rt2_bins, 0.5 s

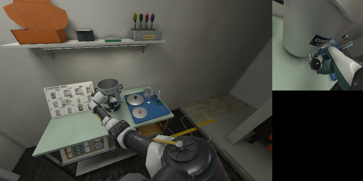R 631 -345 139, 2 0 -100, 29 -96 1, 12, tips -4 29 125, 34 66 126, 6 45 69, -10 41 63, -22 40 57. Base. Head -46 35. Camera 62 -67 747, 56 -59 -58, -72 -69 1

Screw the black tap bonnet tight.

0 128 128 128 128 128 128 243 136 124 127 121 132 128 128 128 128 128 128 128 128 128 128 128 128 128 128 128
